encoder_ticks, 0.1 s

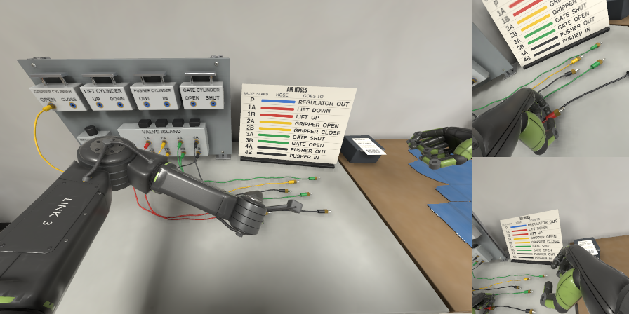R joints 124 102 -103 97 -56 63 -158, 412 -438 1087, 15 77 -62, 98 -18 1, 15, tips 17 25 106, 17 68 107, 6 43 74, -10 40 66, -21 39 59. L joints 90 8 -108 115 -138 78 -58, 397 -87 847, 1 -22 -98, -100 -1 -1, 0, tips 19 -37 105, 19 -58 107, 7 -43 66, -10 -40 58, -21 -40 53. Torso joints 367. Base. Camera 106 -5 1345, 76 -1 -65, -2 -100 0
3455,3204,874,3154,1416,2763,245,15,17,25,106,17,68,107,6,43,74,-10,40,66,-21,39,59,3075,2138,816,3351,481,2940,1393,0,19,-37,105,19,-58,107,7,-43,66,-10,-40,58,-21,-40,53,367,0,0,2048

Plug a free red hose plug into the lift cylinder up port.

3455,3204,874,3153,1416,2763,245,15,17,26,106,17,68,107,7,43,75,-10,40,66,-21,39,59,3076,2138,817,3351,484,2940,1392,0,21,-57,92,23,-38,94,7,-43,64,-10,-41,57,-21,-41,52,367,0,0,2048
